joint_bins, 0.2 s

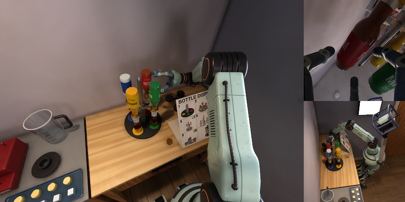R joints 29 47 84 84 110 129, 536 -40 307, 19 97 13, -98 20 -5, 82, tips 0 -51 147, 42 24 146, -42 24 147. Torso joints 282. Base. Camera 46 179 712, 63 -26 -73, -39 -92 0

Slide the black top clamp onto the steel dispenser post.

145 113 127 106 115 110 148 128 128 128 130 129 128 126 129 128 128 128 128 128
